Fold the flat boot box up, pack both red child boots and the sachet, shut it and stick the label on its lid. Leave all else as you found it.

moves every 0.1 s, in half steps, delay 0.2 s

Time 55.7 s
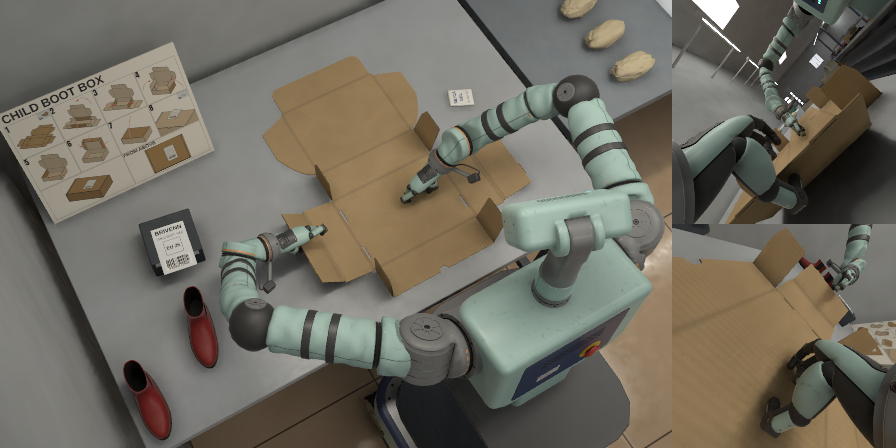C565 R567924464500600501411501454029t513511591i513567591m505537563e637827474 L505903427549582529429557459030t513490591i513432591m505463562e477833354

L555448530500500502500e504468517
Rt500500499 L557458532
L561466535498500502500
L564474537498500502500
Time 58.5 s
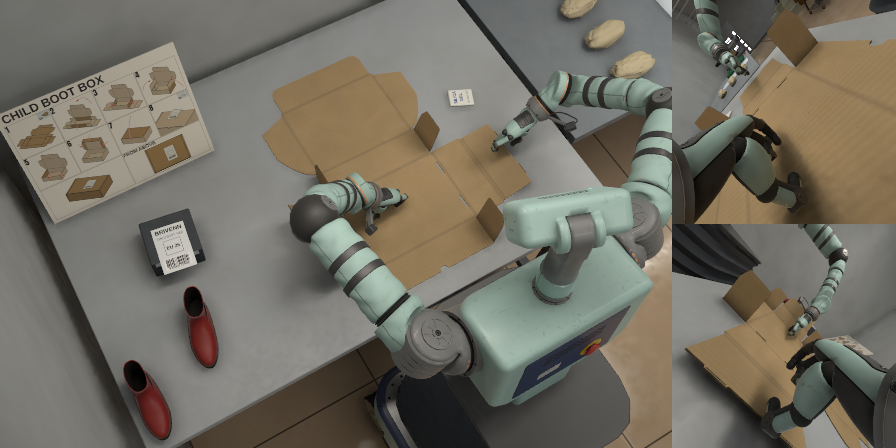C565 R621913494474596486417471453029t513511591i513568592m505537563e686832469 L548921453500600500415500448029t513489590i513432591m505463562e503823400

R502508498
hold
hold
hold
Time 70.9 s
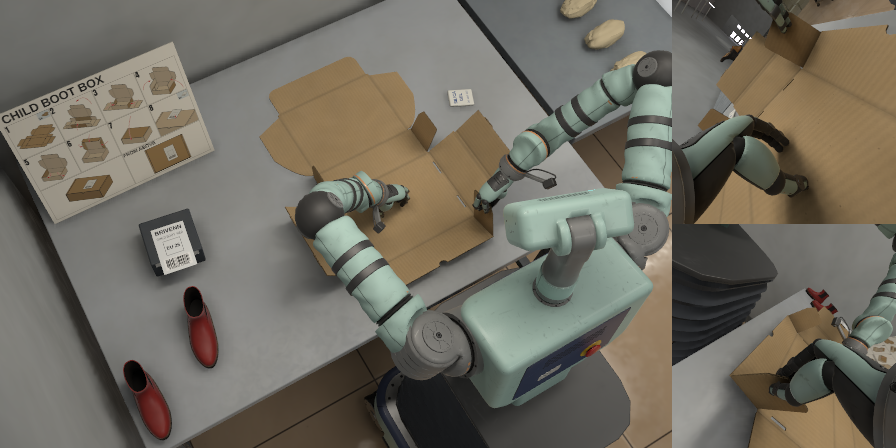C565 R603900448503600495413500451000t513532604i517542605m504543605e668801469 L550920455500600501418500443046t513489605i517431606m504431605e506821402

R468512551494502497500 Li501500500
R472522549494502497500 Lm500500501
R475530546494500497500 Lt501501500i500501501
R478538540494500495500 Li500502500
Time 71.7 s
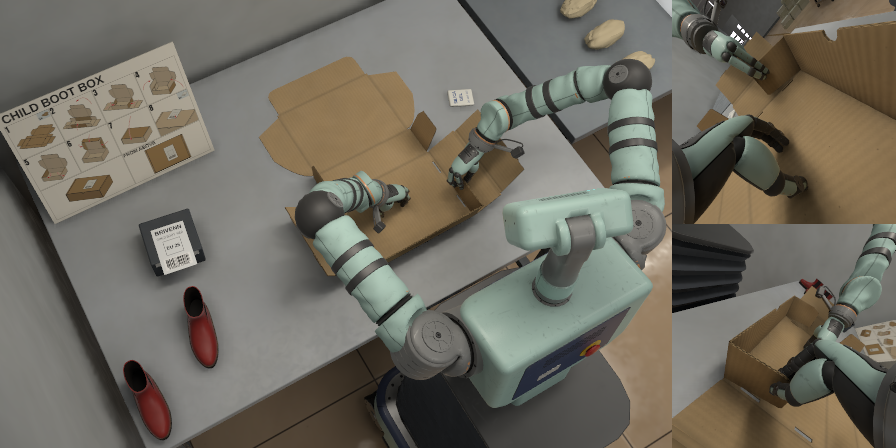C565 R591908466509598485413500451000t513533604i517542605m504543606e659815474 L551920455500600501418500443046t512490604i518431605m503431605e506821402

R500514500t501500500i500499500m500499500
Rt500499500i500501500m500501500
Rt500499500i499502500m500502500
Rt500499500i500502500m500503500 Lm501500501
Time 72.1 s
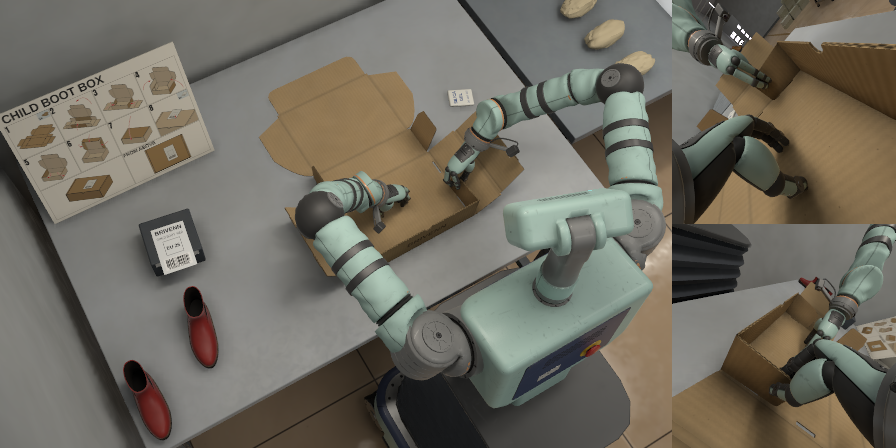C565 R590911468509598483413499451000t513531604i518543606m505544606e657819475 L551920455500600501418500443046t512490604i518431605m503431605e506822402

R500500498t500498500i500503500m500503500 Li500501501
Rt500492500i500513500m500509500 Lt503500501
Rt500486500i500518500m500514500 Lm500499501
Rt500489500i500513500m499512500
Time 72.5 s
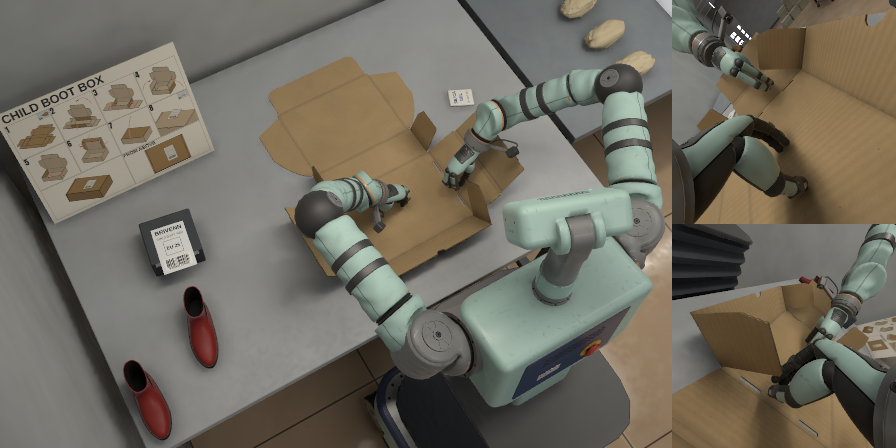C565 R590912468509598483413500451004t513529604i518545606m505547606e656820475 L551920455500600501418501443046t512490604i518431605m504432605e506821402

Rt500494500 Li499501500
hold
hold
Lt503501500
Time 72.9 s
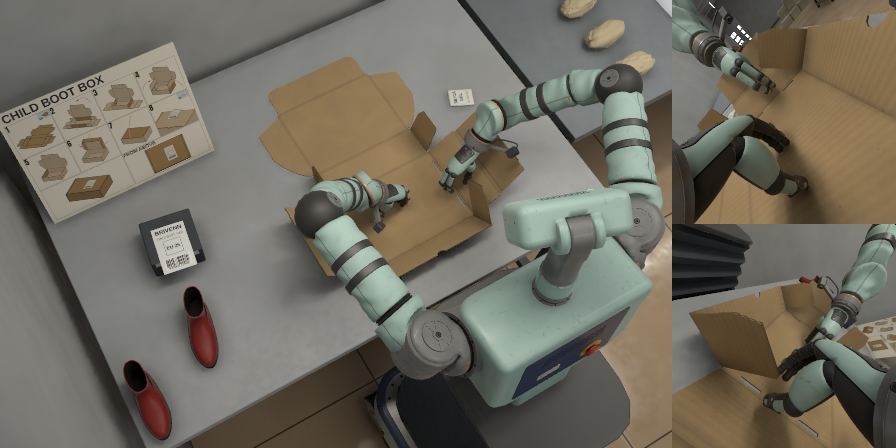C565 R590912468509598483413500451030t513518604i518560606m504560606e657820475 L551920455500600501418500443046t512490605i518431606m503432605e506821402

hold
L499506494i499501499
L499492494
L496470496
L492440499t499500500i501499500
R502492496 L476430499500502500500t498495500i501505501m500506500
R502484496 L454434501500504500500
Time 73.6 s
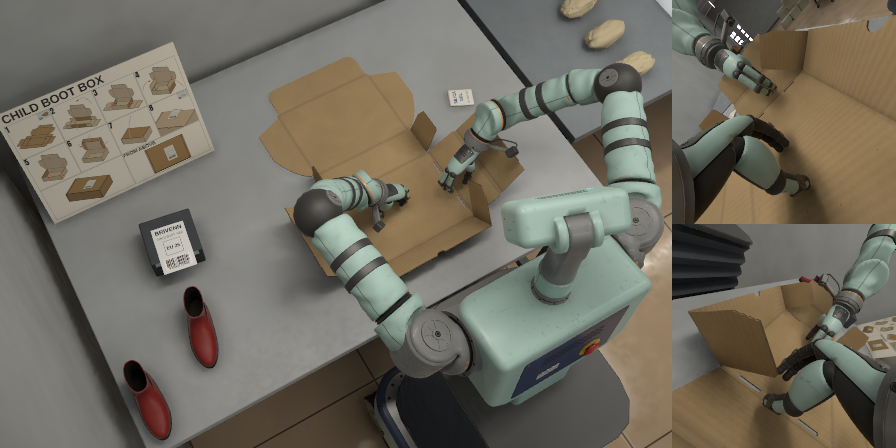C565 R590913468509598483413500451030t513518604i518560606m504560606e657820475 L550918455500600500418500443047t515490605i517433605m504431606e506818402

R498472498 L433444505500506500500i500505500m500506499
R496458500 L419452509500506500500t499496500i500504500m500505500
R488450497502502500500 L413458509500506500500t500499500i500502500m500501500
R475450491504504500500 L411458508500506500500t500494499i500505499m500503499
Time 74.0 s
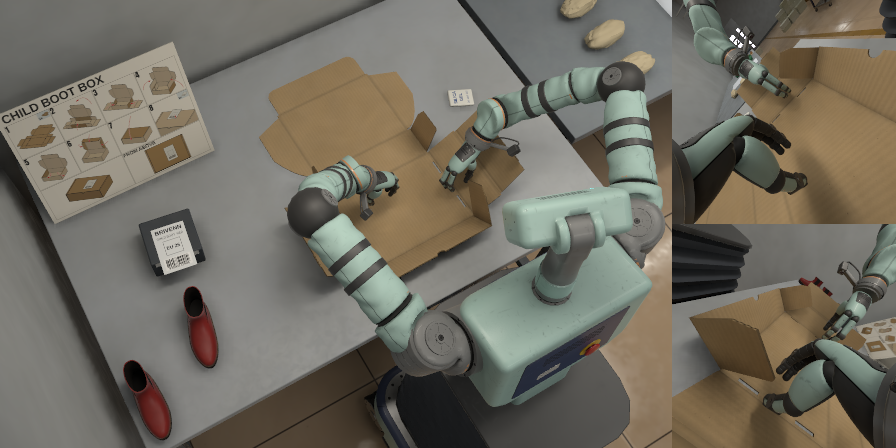C565 R590909468509598483413500451030t513518604i518560606m504560606e657818475 L541904455500600501416500445038t513486605i518437606m504436606e502808396

R455460485508506503500t500496500i500505499m500505499 L412460511500506500500t500498500i500501500m500501500
R434474479511506505500t500492500i500508499m500508499 L418468515500506500500t500495499i500503499m500503499
R420490475515508508500i500508500m500508500 L428482528500506502500t499500500i500498500m499500500
R414504476515510508500 L441500546m500499500
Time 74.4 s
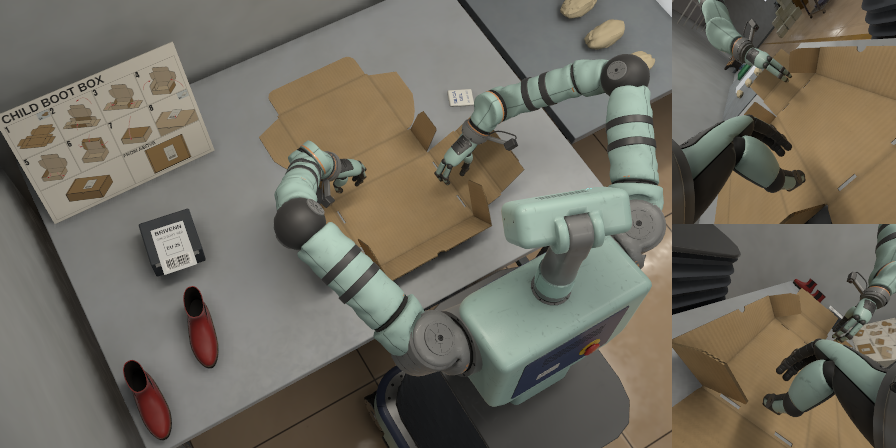C565 R586900467508599486412500453030t513518604i518560606m504560606e655810473 L523896458500600501414501449031t513483604i518441605m504439605e497806390

R424520480513508507500t500498500 L458518550t500501500m500499500
R443542484511506505500 L475532542500500500500
R465558488508504505500 L489540527
R485566492 L497546512
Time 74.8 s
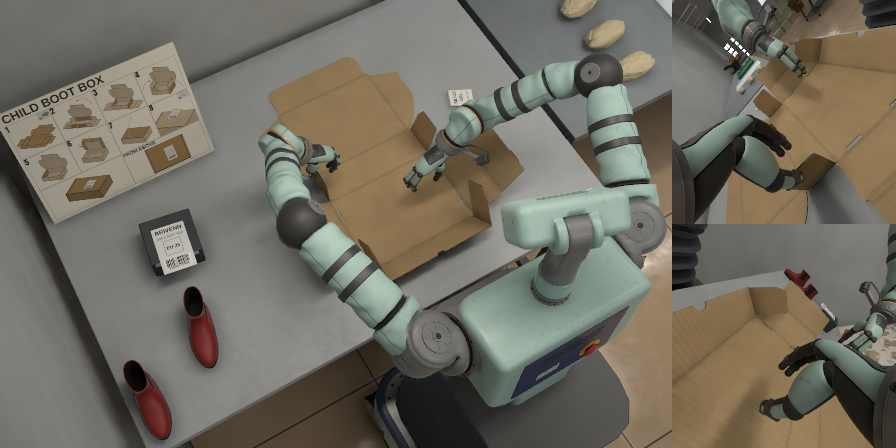C565 R566901462502600497409501459046t513510604i518569605m504569605e640808472 L507895466500600500412500452030t512482604i518439605m503439605e499815395

R496558496 L502536502
R500540498 L504514498
R502522498
hold
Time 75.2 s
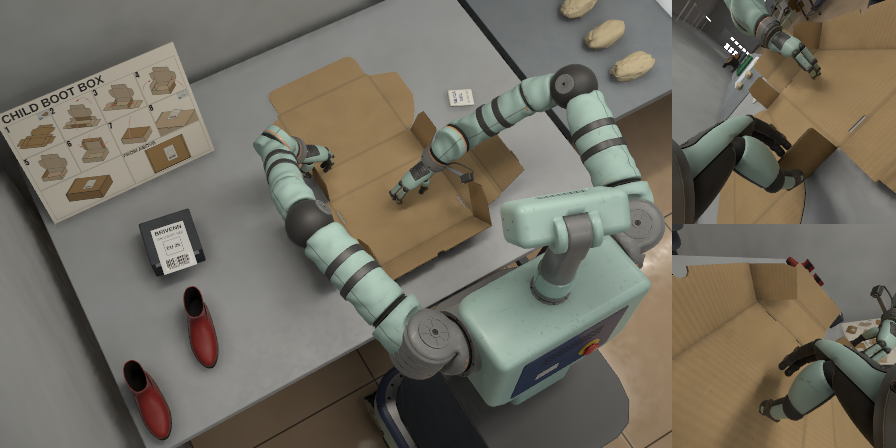C565 R561914461500600500408500460046t513510604i518569606m504569605e633818472 L505904471500600500412500452030t513482604i518439605m503439605e502826400

hold
hold
hold
hold
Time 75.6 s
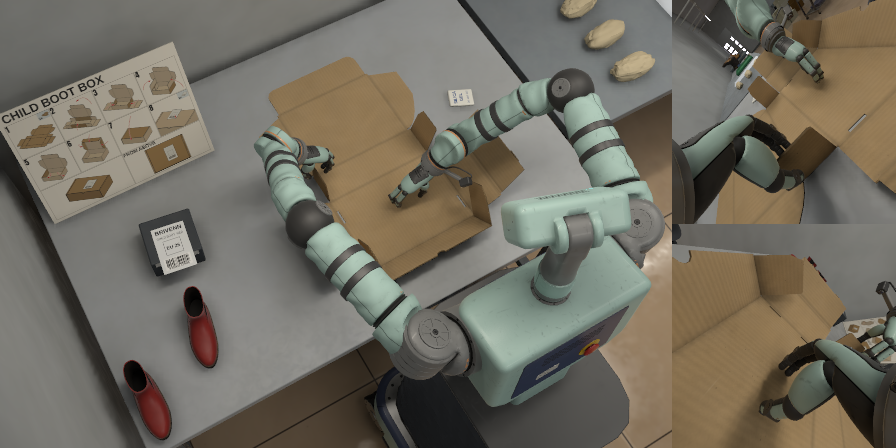C565 R561917461500600500408500460046t513510604i518569606m504569605e632821472 L505904471500600500412500452030t513482604i518439605m503439605e502827400

L504498496
L504496496
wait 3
R502506500 L502498496500498500500t500496500i500504500m500505500
R502516502500498500500 L501496494498494500500
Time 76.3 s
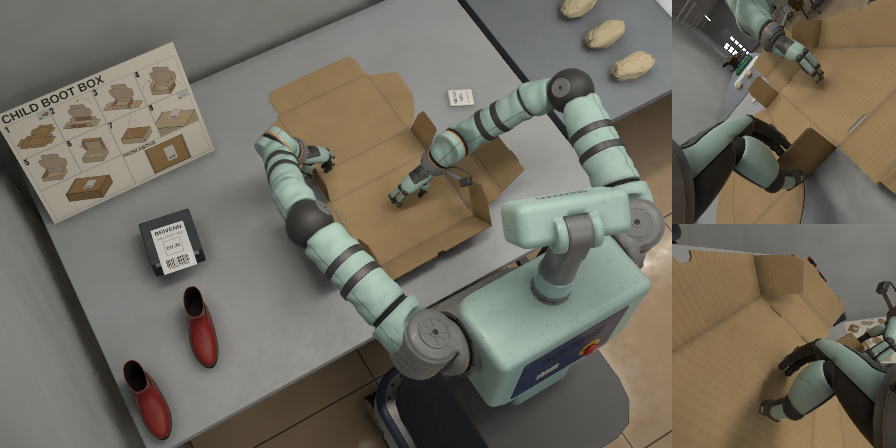C565 R561917461500600500408500460046t513510604i518569606m504569605e632821472 L505904471500600500412500452030t513482604i518439605m503439605e502826400

R502518502 L501496494t500496500i500504500
R502516502500498500500 Lt500497500i500504500m500504500
R504512500 Lt500499500i500502500m500501500
Lt500495499i500503499m500502499
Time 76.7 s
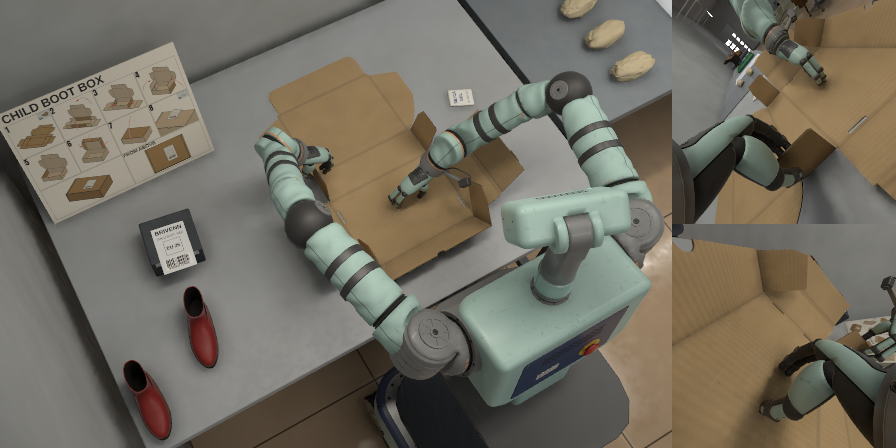C565 R561920461500600500409500460046t513510604i518569605m504568605e632824472 L505904470500600500414500450023t513478604i518443605m503444605e502826399

Lt500499500i500501500m500502500
Lt500497500i500503500m500504500
Lt500498501
Lt500497500i500504500m500504500
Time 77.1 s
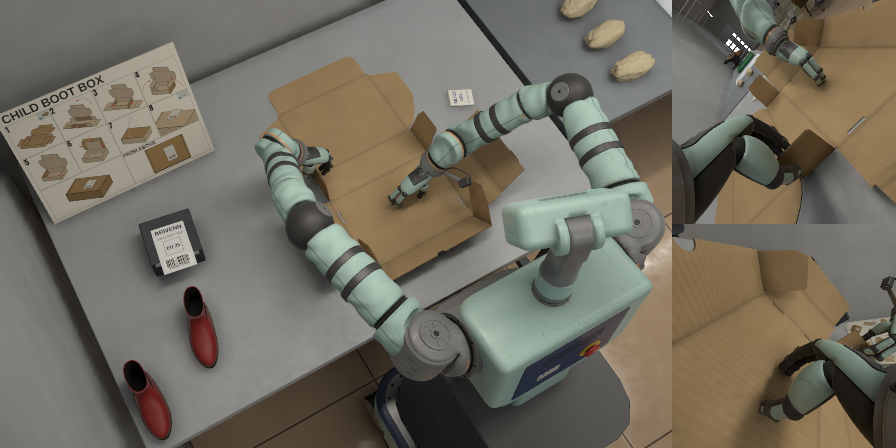C565 R561920461500600500409499459046t513510604i518569605m504569605e633825472 L505904470500600500414500449017t513475604i518446605m503446605e502826399

Ri500499500 Lt500496500i500504500m500504500
Rm499500501 Lt500496500i500504500m500504500
Rt499500501 Lt500496500i500504500m500504500
Lt500496500i500504500m500504500
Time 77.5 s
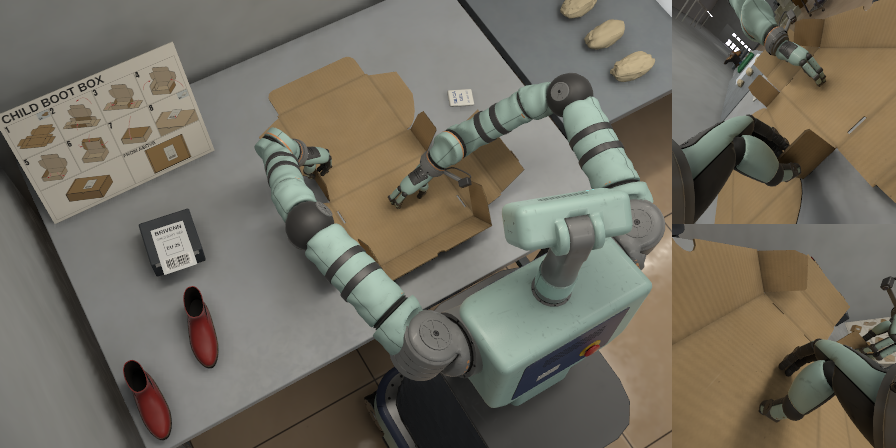C565 R561920461500600500409499459046t513510604i518569605m504569605e633825472 L505904470500600500414500449010t513473604i518450605m503451605e502826399

Lt500496500i500504500m500505500
Rt499501500 Lt500496500i500504500
Lt500498499m500501499
Rm500501501 Lt501489496i499505498m500503498
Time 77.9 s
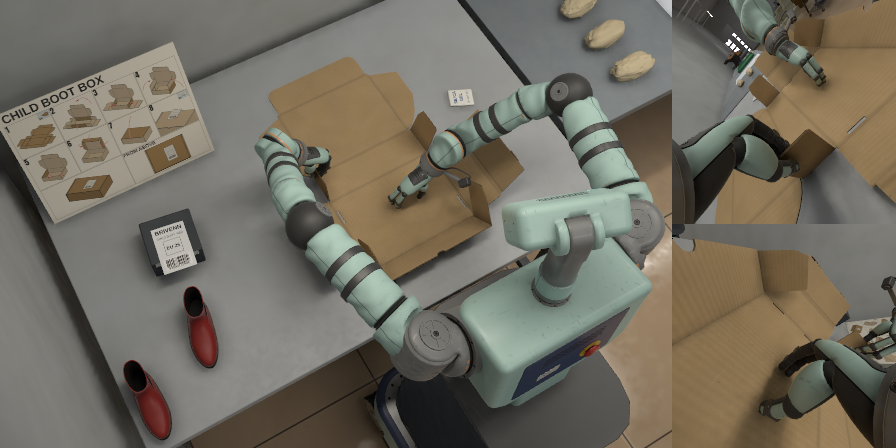C565 R561920461500600500409500459046t513510605i518568605m503568605e632824472 L505904470500600500414500449002t513469605i518454605m503455605e502826399

Lt502480491i499510494m500506496
Lt503476489i499513493m501508496
Lt502478490
L504494496502500502500i499513494m501508496
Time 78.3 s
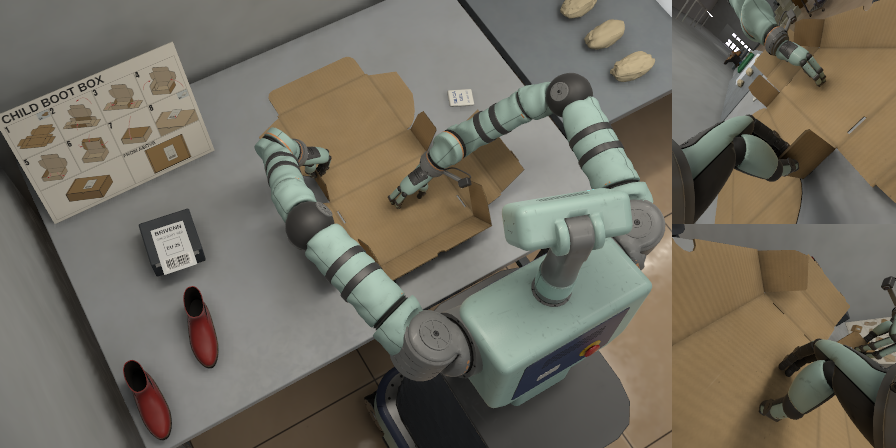C565 R561920461500600500409500459046t513510605i518569605m503568605e632824472 L505904470500600500414500449000t513467604i517456605m503456605e502826399

L509490491
L514484483504500502500
L521482476506500503500
L525482471506500503500
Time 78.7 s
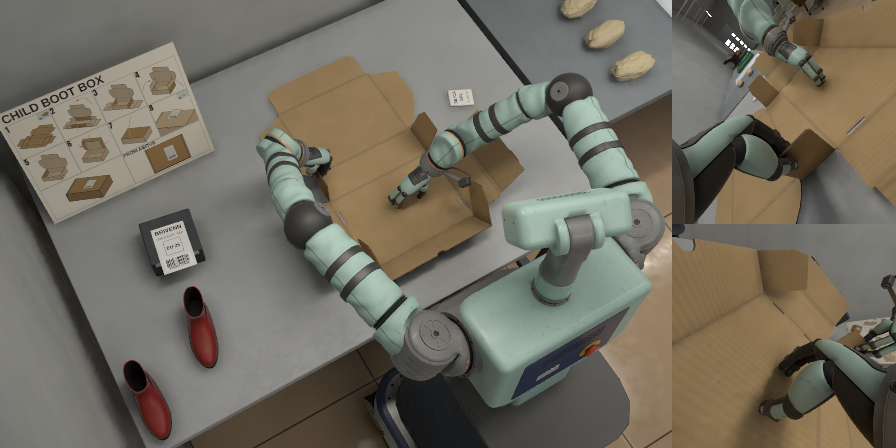C565 R561920461500600500409500459046t513510605i518569605m504569605e632824472 L506904469499600501414500450000t513467604i518456604m504456605e501824398

L530482465506500503500
R504512502 L535486458506500505500
Rm499501501 L537492454508500505500t504478489
L537500452508500503500
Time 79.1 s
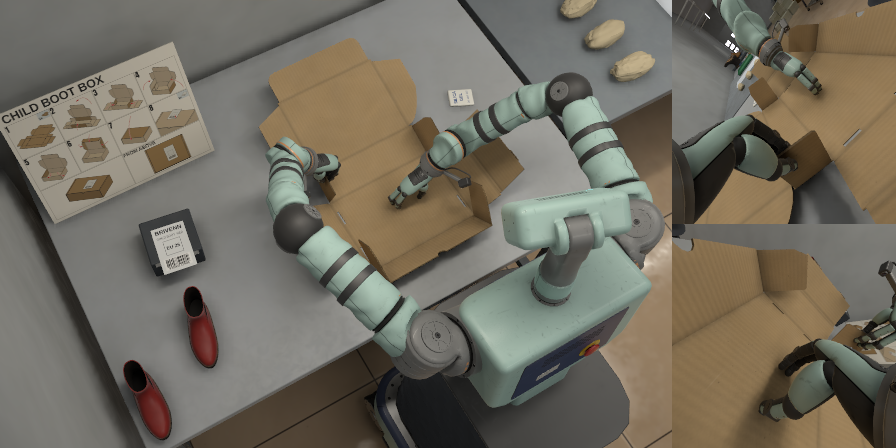C565 R561920461500600500409500459046t513510605i518568605m504569605e633824472 L511901464496600506414500449000t512467604i518456605m504456605e496815392

L534510449506500503500
L532518449506502505500
Rt497502499i499500500 L529526453508502505500
L525534458508500503500
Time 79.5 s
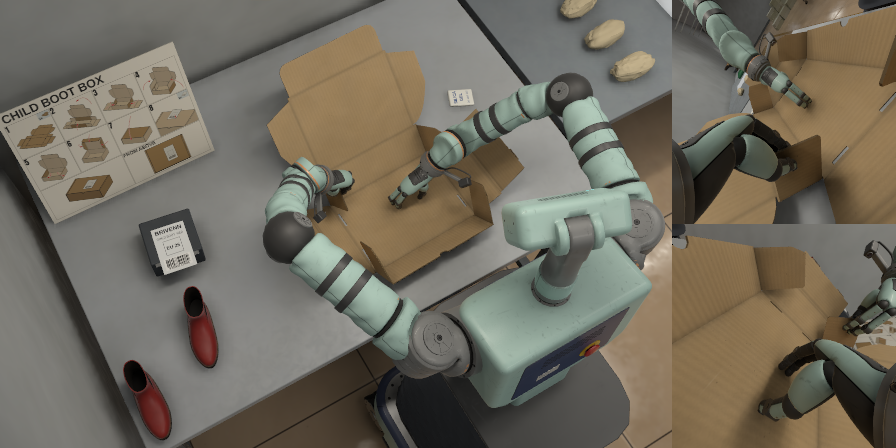C565 R561920461500600500409500459046t514510605i518568605m504569605e633824472 L518901454492599513414500449000t512466604i518456605m504456604e492809385

L522538464506500503500
Rt497501500 L517538472506500505500
L512536479
L507526487502502502500t505479490i498514493
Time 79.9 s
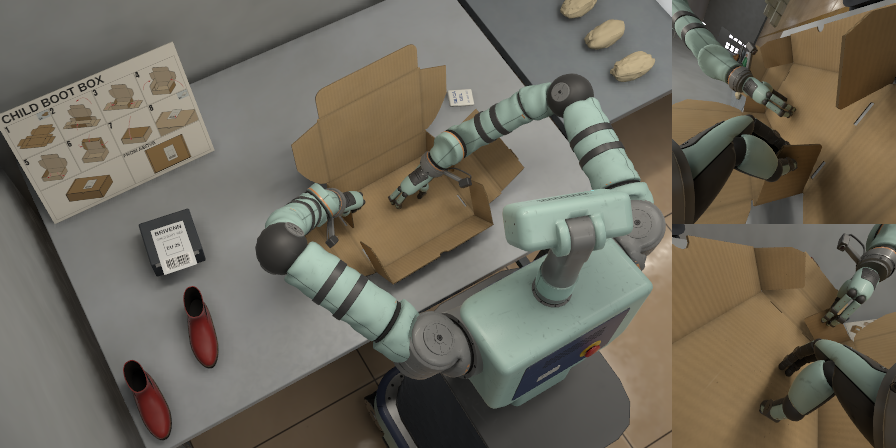C565 R561920461499600500409499459046t513510604i518568605m503569605e633825473 L523907445489598519414500449000t512466603i518456605m504457604e489811381

Ri500501500 L503514494
R502506502
R502494502
R504474502m499501502
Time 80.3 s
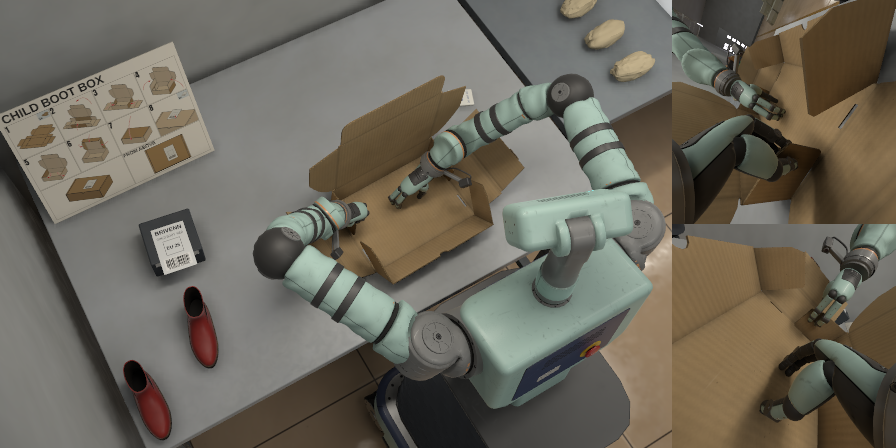C565 R561920461499600500409499459045t513510604i518568605m503569605e633825472 L525911443487597522414500449000t513466604i521456605m504457604e488814380

R504446500t501500500m499500501 Li494513493m500505498
R514428498502498500500t502499500m500499499
R532422498i500499500e538440498
R552428500500496500500t501505500i500495500m501493499e560448501 Lt506478490i500513494
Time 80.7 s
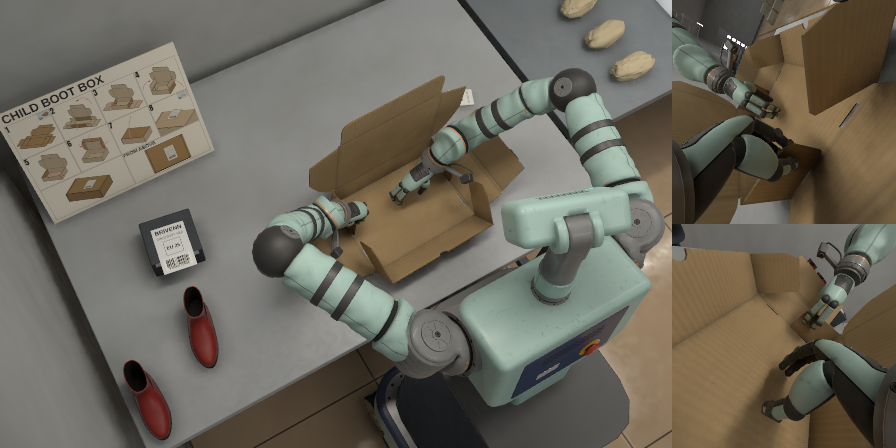C565 R562915462500600500409500459046t511511604i518569605m503570607e634819472 L525912443487597522414500449000t514467604i521457604m504458604e488813380

R570438502498494498500m501495500 L500506500
R584446503498492498500i500495500m500495500
R592450502498492500500t500504500i500495500m500496500 Li496514493
R591458498498492500500t500502500i500498500m500499500
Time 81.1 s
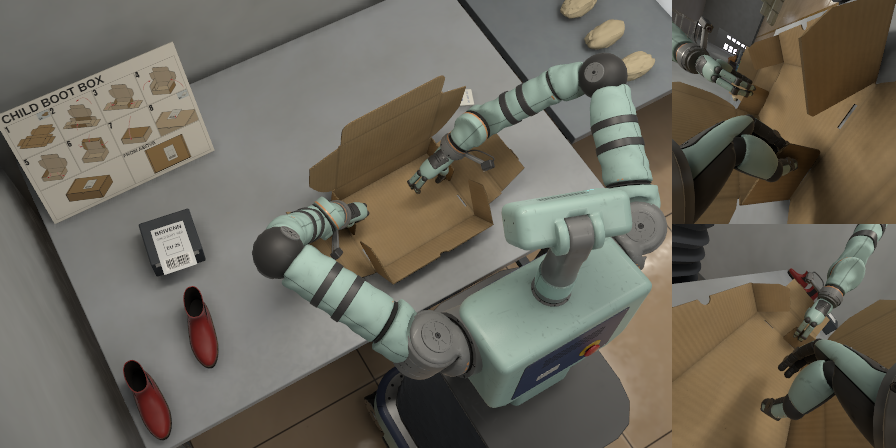C565 R572899462500600501410500456039t512513604i518566605m503565605e646806472 L525912443487597522414500450000t513467604i520457605m503457605e488814380

R583468491500492498500t501510499i500494499m500496499
R568486485500494498500t500499500i500499500m500499500
R553504478498496498500t501507499i500494499m500496499
R534512480t500498501i500501501m500500501
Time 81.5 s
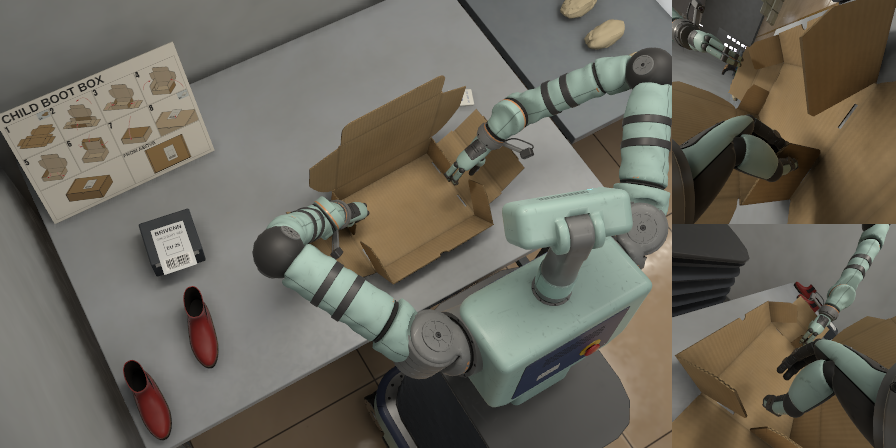C565 R592890462499600501413500451031t513518604i518561605m503562605e666799469 L525912443487597522414500450000t513466604i518456605m503457605e488814380

R513506489m500501500
R502500496
Rt500498500i500501500
hold
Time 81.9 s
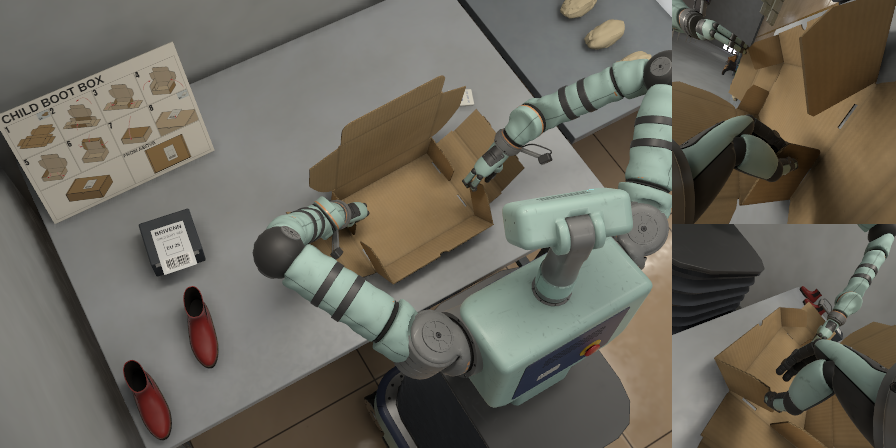C565 R599892458500600500413500450026t513520604i518559605m503559605e672799468 L525912443487597522414500450000t513466604i518456605m503457605e488814380

R500508500500498500500t500506500i500493500m500495500
R502524502500496500500t500506500i500494500
R502534502500496500500i500494500
R502538502500496500500t500501499m500499500
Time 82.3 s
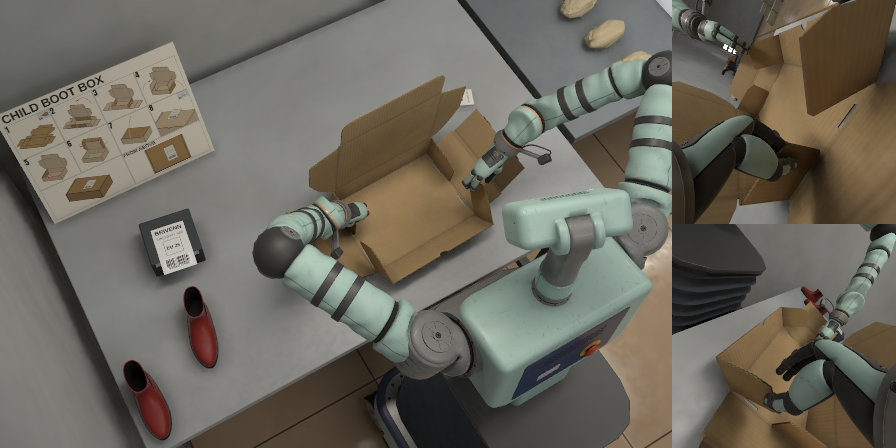C565 R599894458500600500414500449025t513520605i518557606m503559605e671800468 L525912443487597522414500450000t513466604i518456605m503457605e488814380

R502528500t500507498i500495498m500498499
R500512500t500501500i500500499m500498500
Rt500504499i500497499m500499500
Rt501509497i500494498m500497499
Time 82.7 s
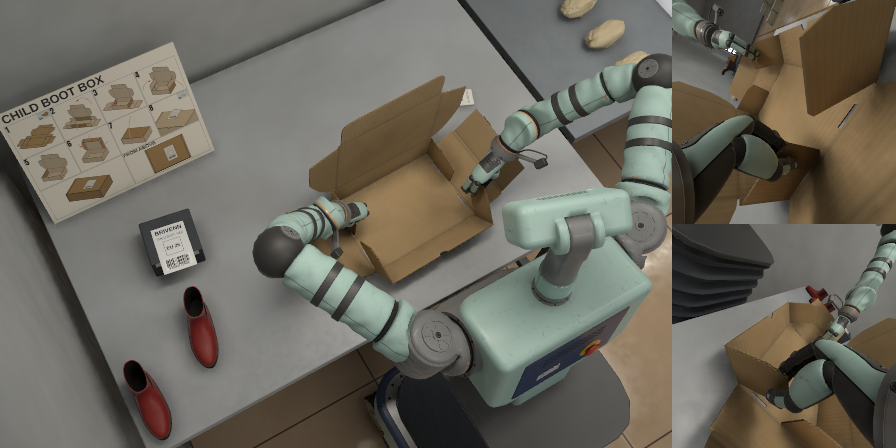C565 R600901459500600500415500447015t513526604i518551605m503555605e669806470 L525912443487597522414500450000t513466604i518456605m503457605e488813380

Rt500502501i500498501m500496501
Ri500499501
Rt499498502i500500502m500496501
Rt500503501i500496501m500494500
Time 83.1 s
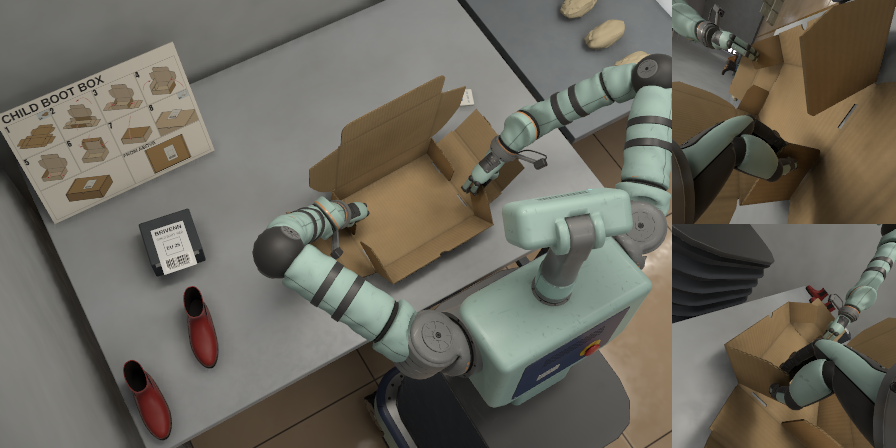C565 R600901459500600500415500447007t513531603i518549604m503552605e669806471 L525912443487597522414500450000t513466604i518456605m503457605e488814380

Rt500505500i500495500m500494499
Rt500505500i500493500m500494500
Rt500506500m500495500
Rt501509497i500493498m500498499
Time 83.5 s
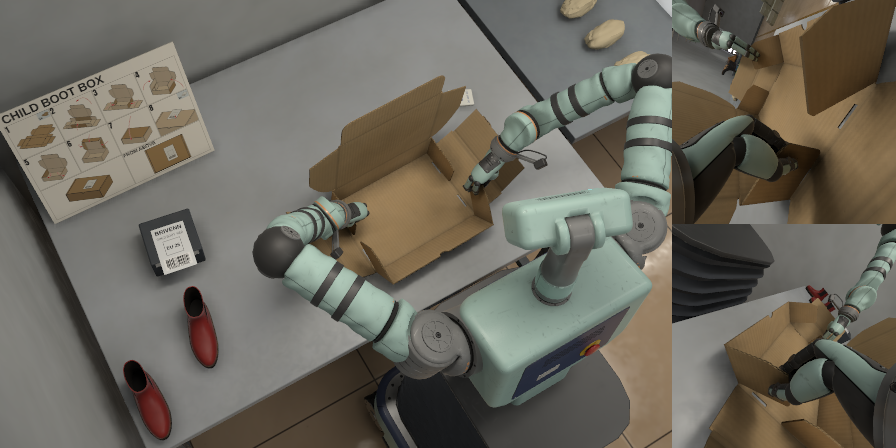C565 R600901459500600500415500447003t513531605i518546606m503547606e669806471 L525912443487597522414500450000t513466604i518456605m503457605e488814380

Rt502518492i499488495m500496497
R500498498t503525487i498484492m501494495
R491504509494498497500
R475514529485498490500i497482491m501493496
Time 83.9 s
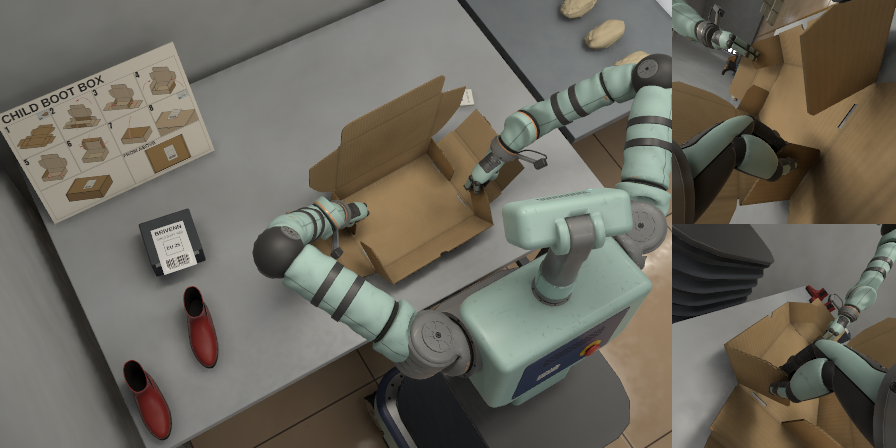C565 R600901459500600500415500447000t513533605i518544606m503544605e669806471 L525912443487597522414500450000t513466604i518456605m503457605e488814380

R468524539481500488500i497482492
R468530535487500493500
R473532525492500495500
R479534522496500498500
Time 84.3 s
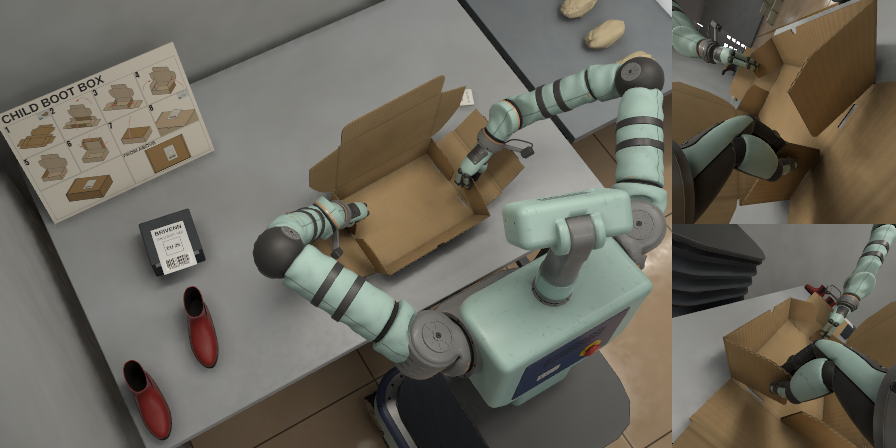C565 R594905465507599489415500447000t514534604i518544606m505544605e664812473 L525912443487597522414500450000t513466604i518456605m503457605e488814380

R486532519498500498500
R491528513498500498500
R495522508 L500506496506498503500
L501508494517498510500m501507496
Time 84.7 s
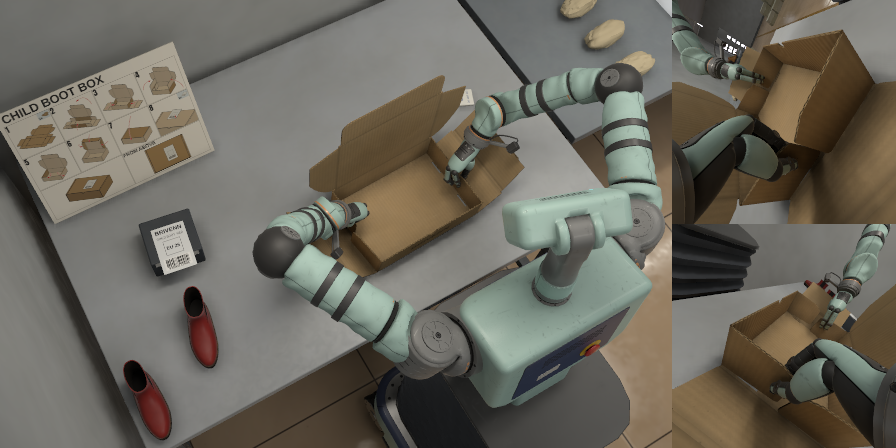C565 R590912469510598485416500446000t513534604i518543606m505544605e656820475 L525912443487597522414500450000t513466604i518456605m503457605e488814380

L501508492525500515500
L501508492526500517500
L501508492527498515500
L501508492527498515500
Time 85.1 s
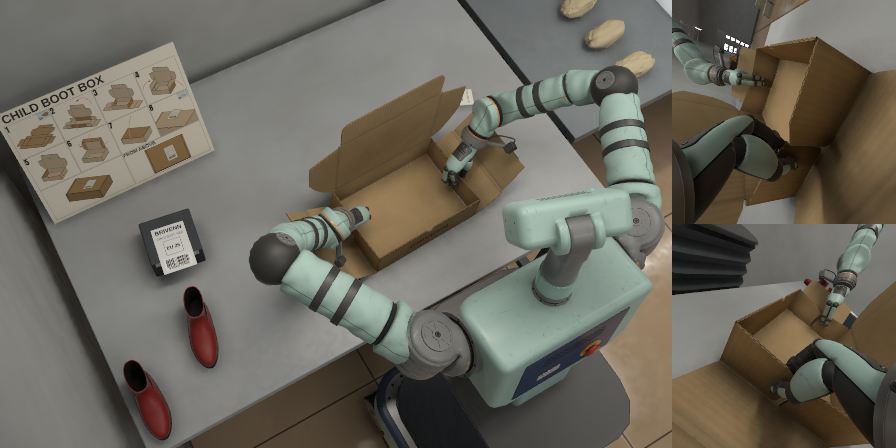C565 R590913470510598484416500446000t513534604i518543606m505544605e655822475 L525912442479591535414500449000t513466604i518456605m504456605e486815378

L501508492528498517500
L501508492528498517500
L499508492528498517500
L501508492528498517500
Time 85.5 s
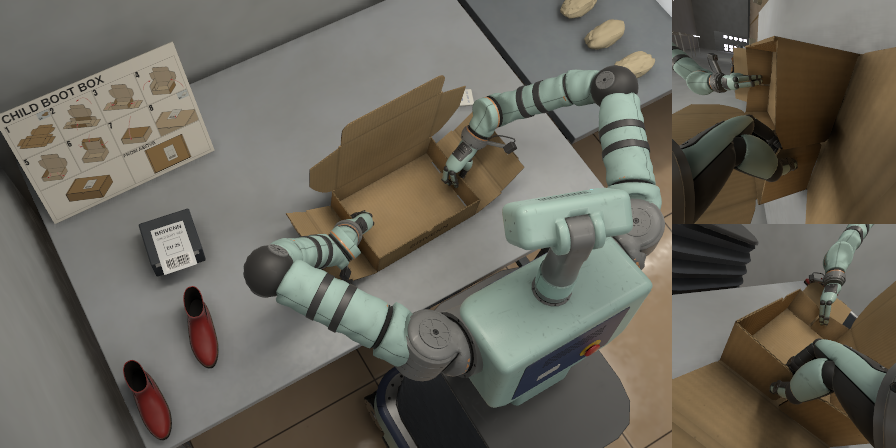C565 R590913470510598484416500446000t513534604i518543606m505544605e655822475 L525912442469581550415500448000t512466604i518456605m504456605e484820374

Rt501512495i499491496m499496498 L501506492521500512500
Rt500501500i500499500m500499500 L501504494509500507500
Rt500499500i500501500m500501500
Rt500499500i500502500m501502500
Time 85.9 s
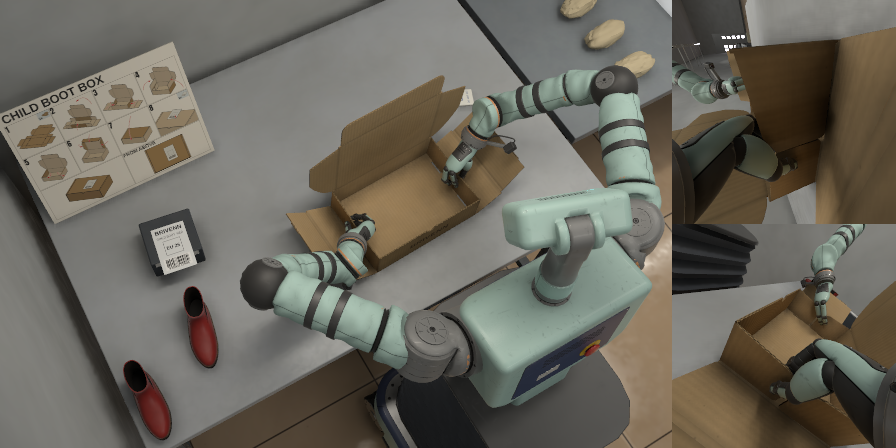C565 R590913470510598484416500446000t513534604i518543606m505544605e655822475 L525912441460566564415500447000t513466604i518456605m504456605e482828371

Rt500499500i500504501m501503500 L498504498500500500500
R500498498500500500500t500498499i500504500m500503500
Rt500492499i500513499m500509500
Rt500486500i500515498m499513500
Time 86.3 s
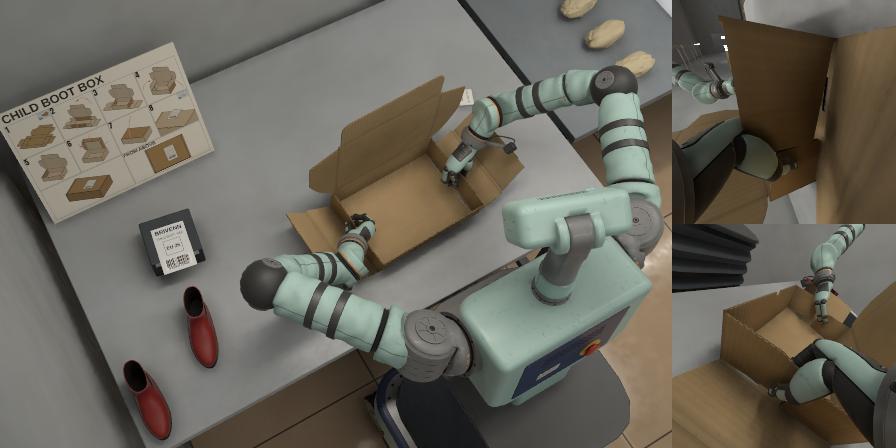C565 R590914470510598485416500446003t513531605i518546606m505547605e655822475 L525912441459564565415500447000t513466604i518456605m504456605e482829371

R500498498t499489500i500513499
Rm499507500
hold
Rm499501500 Lt507479490m500509495
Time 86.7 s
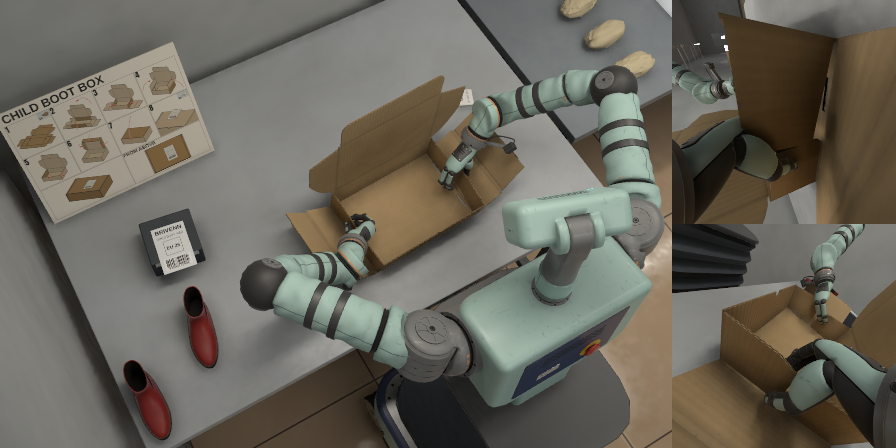C565 R590914470510598485416500446027t513519604i518560605m504559605e655822475 L525912441459565565415500447000t513466604i518456605m504456605e482829371

hold
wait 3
R500494498
R500488498
R500476498
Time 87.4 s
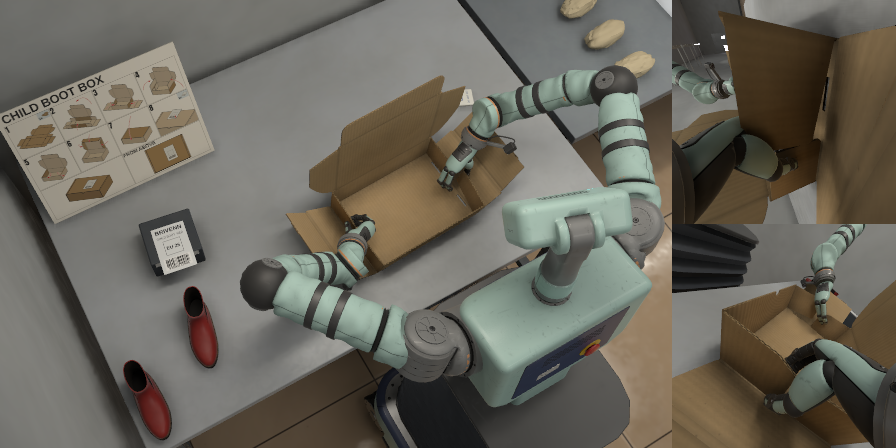C565 R590914470510598485416500446030t512518604i518561605m503561605e655822475 L525912441459564565415500447000t513466604i518456605m506456605e482829371

R500462500
R506450503500500502500
R513440507499500506500 Lt507479490m499510494
R524438519499502512500t500494500i500506500m500506500
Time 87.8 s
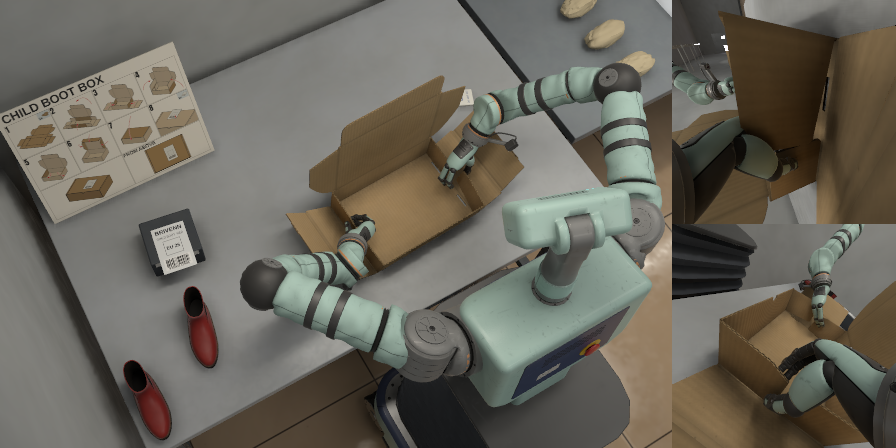C565 R590909470510598485416500446030t512518604i518561605m503561605e656819475 L525912441459564565415500447000t513466604i518456605m506456605e482829371

R537442530498502516500t500491500i500509500m500509500
R550446540498502522500 L500504496
R559450547495502528500 Li499513494m497511494
R565456553495502530500
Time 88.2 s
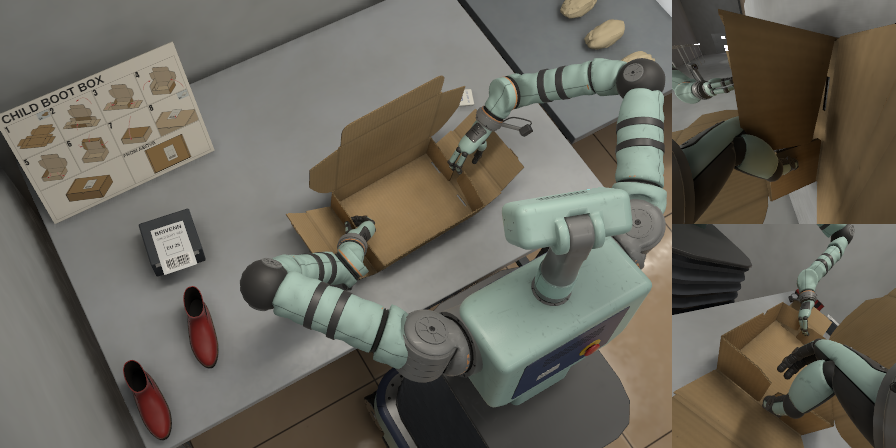C565 R595897475501599484415493447039t512514604i518565605m503565605e667813473 L525912441459564565415500447000t514466604i518457604m507456605e482829371

R567460554497502530500
R565470551495502530500 Lt508478490m500508495
R565488547493502527500
R560508543491502525500
